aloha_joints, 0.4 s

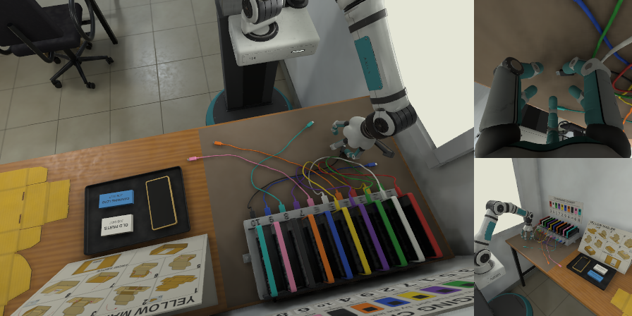R joints -19 37 88 5 70 124, 557 196 847, -27 0 -96, -30 -95 8, 61, tips 0 -39 147, 37 -12 147, 23 31 146, -22 31 146, -37 -12 146. Torso joints 564. Base. Camera 866 -228 1599, -39 5 -92, 18 98 -2
[-0.332, 0.640, 1.543, 0.095, 1.214, 2.170, 0.39, 0.000, -0.039, 0.147, 0.037, -0.012, 0.147, 0.023, 0.031, 0.146, -0.022, 0.031, 0.146, -0.037, -0.012, 0.146, 0.564, 0.000, 0.000, 0.000]

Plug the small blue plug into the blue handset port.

[-0.326, 0.645, 1.515, 0.076, 1.254, 2.110, 0.39, 0.000, -0.038, 0.147, 0.037, -0.012, 0.147, 0.023, 0.031, 0.146, -0.022, 0.031, 0.146, -0.036, -0.012, 0.146, 0.564, 0.000, 0.000, 0.000]
